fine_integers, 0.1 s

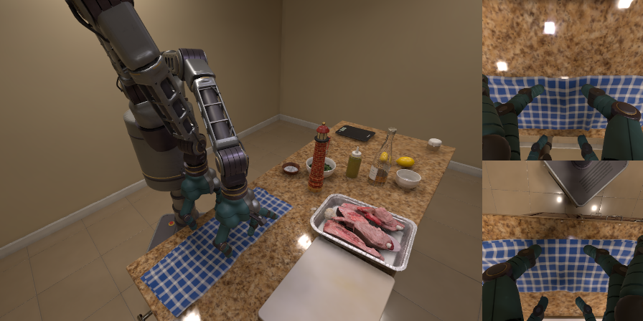R 264 -456 972, -2 2 -100, 66 75 0, 103, tips 0 -67 232, 37 165 206, 0 64 235, -37 165 206. L 412 -590 972, 1 0 -100, -68 -74 -1, 91, tips 0 61 232, 37 -164 206, 0 -58 235, -37 -159 212. Camera 466 -1155 1679, -4 84 -53, 100 1 -6
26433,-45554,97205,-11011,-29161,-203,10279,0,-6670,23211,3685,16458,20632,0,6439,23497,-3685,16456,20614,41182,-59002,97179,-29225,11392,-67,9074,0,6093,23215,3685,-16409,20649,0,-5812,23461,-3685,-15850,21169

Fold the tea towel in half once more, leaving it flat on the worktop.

26631,-45512,97051,-11008,-29162,-205,8071,0,-5441,23212,3685,16465,20663,0,5210,23497,-3685,16446,20626,41195,-58788,97057,-29226,11394,-69,6901,0,4869,23214,3685,-16405,20690,0,-4590,23462,-3685,-16445,20584
